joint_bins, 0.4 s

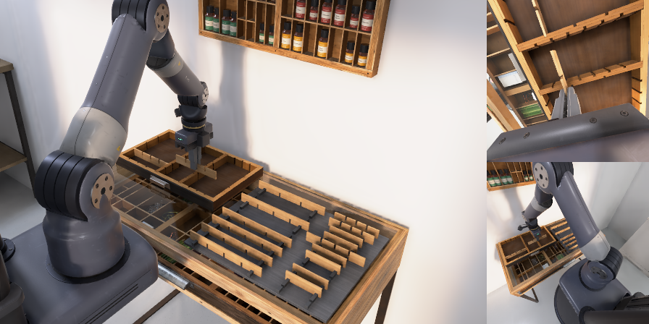R joints -16 52 82 0 47 -73, 532 135 66, 0 -1 -100, 100 -1 0, 3. Torso joints 506. Base. Camera -343 -670 780, 70 50 -51, 60 -80 3

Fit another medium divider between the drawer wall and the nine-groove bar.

97 150 80 128 154 159 1 128 128 128 128
